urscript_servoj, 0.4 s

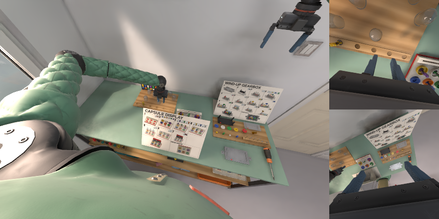R joints 105 44 -93 91 -80 97 -133, 851 -253 594, 0 0 -100, 0 -100 0, 110. L joints 77 51 -108 100 76 -64 62, 732 304 105, 0 0 -100, 15 -99 0, 37. Torso joints 866. Base. Head 22 52. Camera 136 29 838, 56 23 -79, 37 -93 0
servoj([1.8296, 0.7665, -1.6199, 1.5824, -1.3898, 1.6930, -2.3184]) # right
rq_move(0) # right
servoj([1.3516, 0.8915, -1.8864, 1.7467, 1.3202, -1.1165, 1.0830]) # left
rq_move(169) # left
set_torso([0.866])
set_base([0.000, 0.000, 0.0000])
set_head([0.3840, 0.9062])

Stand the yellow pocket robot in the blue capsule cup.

servoj([1.8294, 0.7657, -1.6201, 1.5809, -1.3898, 1.6934, -2.3192]) # right
servoj([1.3424, 1.0239, -1.9023, 1.7369, 1.3372, -1.0711, 0.9315]) # left
set_base([0.000, 0.000, 0.0001])
